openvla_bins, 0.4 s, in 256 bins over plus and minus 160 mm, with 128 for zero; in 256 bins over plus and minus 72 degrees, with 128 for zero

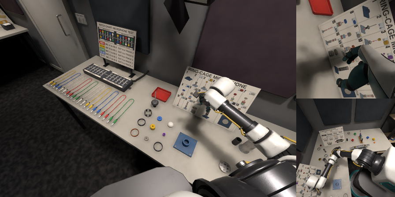R 332 45 719, 20 77 60, -4 -60 80, 50, tips 15 14 125, 24 79 126, 6 79 125, -10 40 66, -22 40 59. Base. Head -18 48. Camera 736, 0 -67 -75

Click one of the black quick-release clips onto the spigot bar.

150 145 130 115 121 109 133 128 128 128 128 128 128 128 128 128 128 128 128 128 128 128 128 128 128 128 128
